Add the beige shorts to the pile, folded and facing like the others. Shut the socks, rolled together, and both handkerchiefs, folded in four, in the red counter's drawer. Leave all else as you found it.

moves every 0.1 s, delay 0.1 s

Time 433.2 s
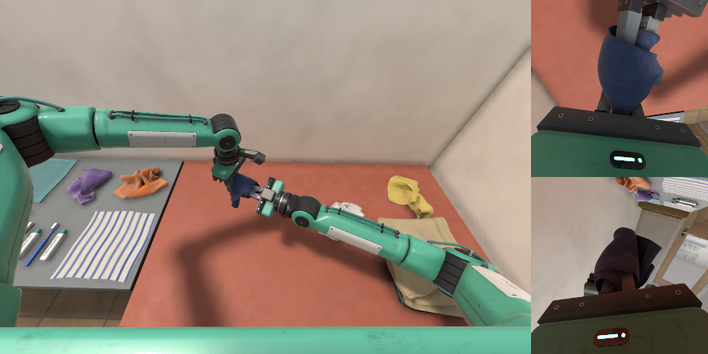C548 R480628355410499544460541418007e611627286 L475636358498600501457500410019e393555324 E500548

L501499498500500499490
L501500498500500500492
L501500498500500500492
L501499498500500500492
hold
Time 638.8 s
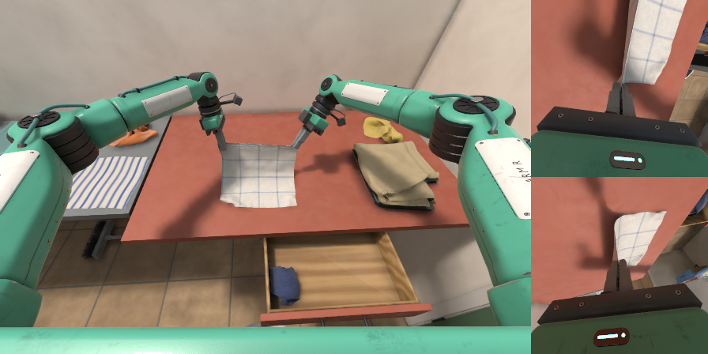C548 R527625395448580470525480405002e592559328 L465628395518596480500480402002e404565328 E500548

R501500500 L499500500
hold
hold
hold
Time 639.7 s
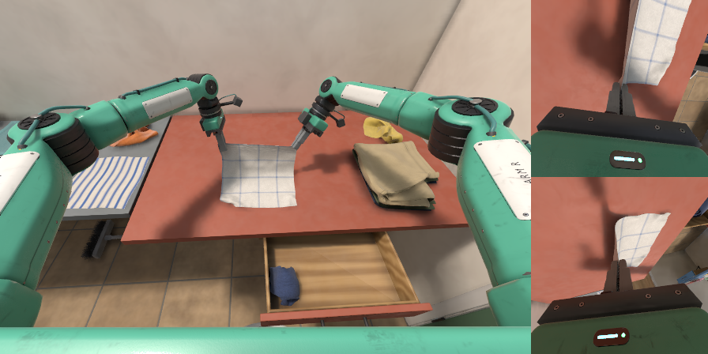C548 R527626395448581472525483405002e594559327 L465628395517597483500483401002e402565327 E500548

R502500488508500500500e519493493 L500500489509500500500e482499492
R502501487509500500500e519491492 L500501488509500500500e482499491
R501501487509500500500 L500501488509500500500e484499492
R501502487509500500500 L500502488509500500500
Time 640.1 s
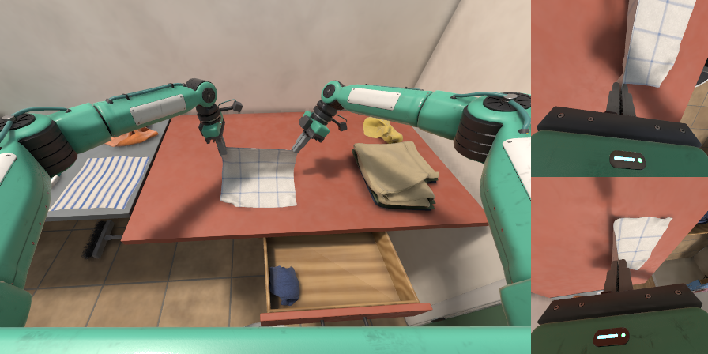C548 R527627391448584482525494403002e603555323 L465629391517598496500496400002e394563324 E500548

R501501487509500500500 L500502488510500500500
R501502486509500500500 L500502488510500500500
R501502486509500500500 L500502487510500500500
R501502487508500500500 L500503488509500500500
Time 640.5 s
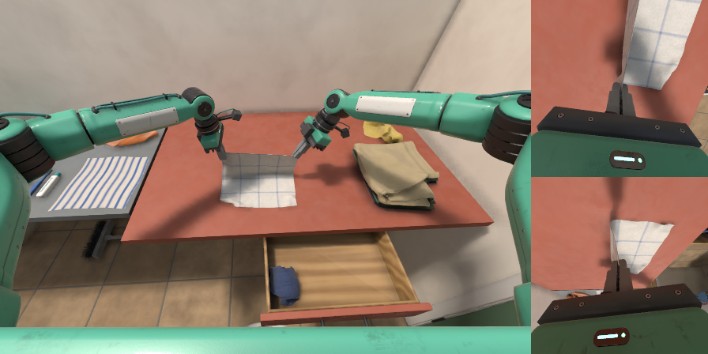C548 R527628385448585493524507403002e611552319 L465630386517598510500510400002e386563320 E500548

R501504487508500500500 L500504488509500500500
R501506486508500500500 L500505488510500500500
R501506486508500500500 L500506488510499500500
R501506487508500500500 L500506488509500500500
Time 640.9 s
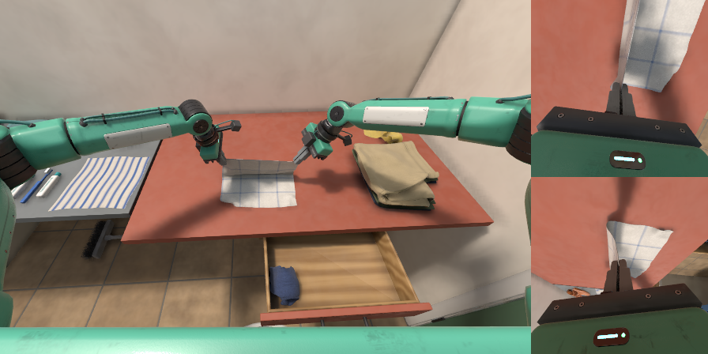C548 R527630380448585504524519405002e617550316 L465632381517596523500524403002e380564316 E500548

R501507486508500500500 L499506488509500500500
R501508486509500499500 L500507488510500500500
R501508487509500499500e503492497 L500507487510500500500e493504494
R501508487508500500500e501491498 L500508487510500500500
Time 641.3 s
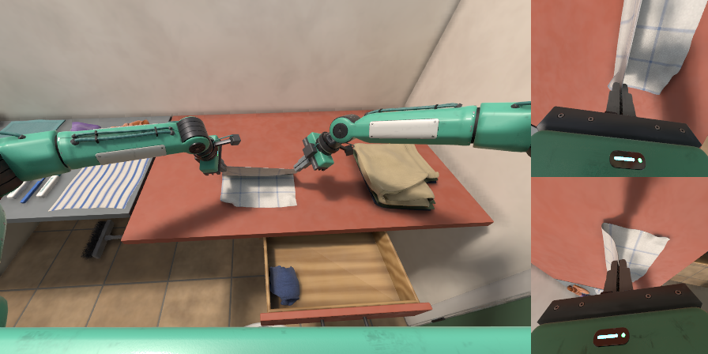C548 R527633376448585513524529407002e621548313 L465635377517592535500535406002e376566313 E500548

R501510486508500500500e504499497 L500508488510500500500
R501511486508500500500e507508496 L500510488509500501500
R501513485508500500500e507511496 L500511487509500501500
R501513485508500500500e507516496 L500512487510500500500
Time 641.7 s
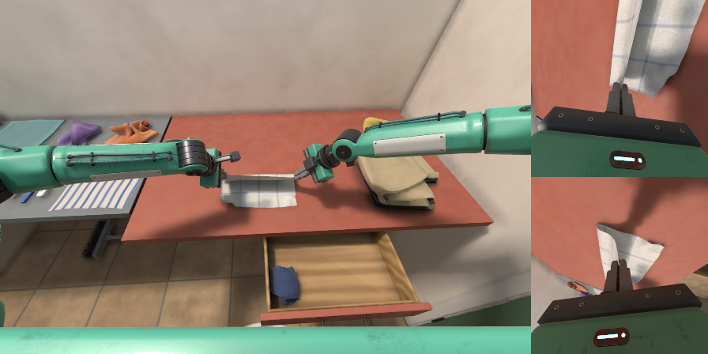C548 R527638370448582524524541412002e624547311 L465639372517585549500550413002e373569310 E500548

R500514485507500500500e512523493 L500513488510499500500
R501515485507500500500e514532491 L500514487508499500500
R501517485507500500500 L501515487507500500500
R501515487507500500500e511533489 L500514489506500500500
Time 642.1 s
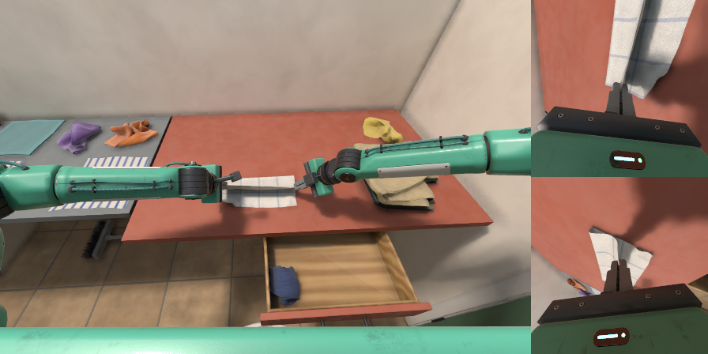C548 R527644364448579533524551417002e629556308 L466646366517578560500561421002e371576307 E500548

R501513489506500500500e510533488 L500513490504500500500
R501511491504500500500e506526491 L500510492503500500500
R501507494 L500506494
R500504496501500499500 L500503496501500500500
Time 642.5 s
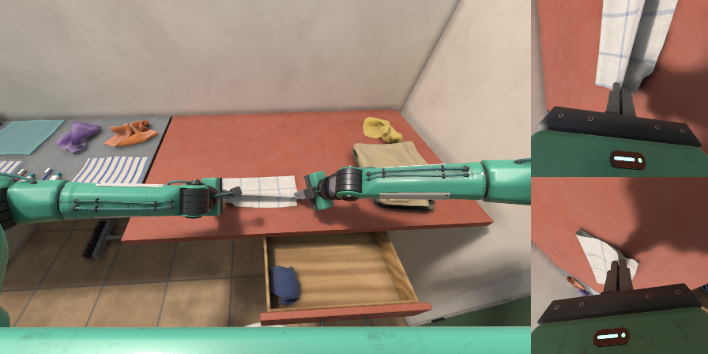C548 R527650360448576539524557422002e633569303 L466651363517574565500566425002e371582305 E500548

R500500498
hold
hold
R500500498501500500500 L499500498501500500500
